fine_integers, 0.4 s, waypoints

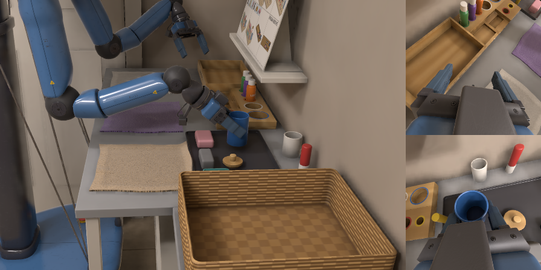R 599 -256 70, 78 0 -62, 0 -100 0, 59. L 521 323 126, 36 -56 -74, -84 -54 0, 94. Base. Camera 361 -1495 624, 10 90 -42, 99 -9 4
59941,-25617,7041,28261,0,13667,5896,52078,32303,12640,23251,-12783,8913,9400,0,0,0

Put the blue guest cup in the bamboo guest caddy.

59860,-20962,12995,28251,-3,13682,5451,52068,32309,12649,23249,-12783,8917,9400,21,-23,-1
